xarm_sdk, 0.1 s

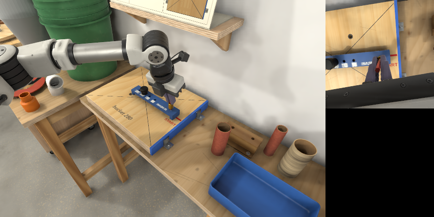R 851 -48 106, 29 0 -96, 0 -100 0, 6. Base. Camera 440 -344 534, 57 46 -68, 61 -79 -3
arm.set_servo_cartesian([851.4, -47.8, 106.2, -179.7, -17.1, 0.0])
arm.set_gripper_position(48)
base.move(0.0, 0.0, 0.0)

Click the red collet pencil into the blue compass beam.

arm.set_servo_cartesian([851.5, -47.9, 100.2, -179.8, -17.1, 0.0])
arm.set_gripper_position(0)
base.move(0.0, 0.1, 0.0)
